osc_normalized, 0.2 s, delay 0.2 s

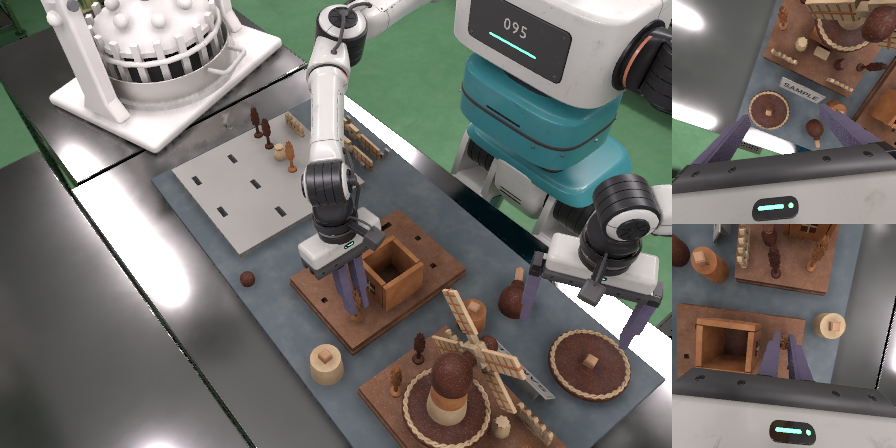R 562 74 85, 1 21 -98, 100 -4 0, 14. L 380 360 181, 0 1 -100, 50 -86 -1, 128. Base. Camera 910 545 997, -36 -53 -77, -78 62 -6

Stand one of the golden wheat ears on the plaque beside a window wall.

[0.001, 0.001, 0.015, 0.000, 0.000, 0.000, 0.55, 0.000, 0.000, 0.000, 0.000, 0.000, 0.000, -1.00, 0.000, 0.000, 0.000]
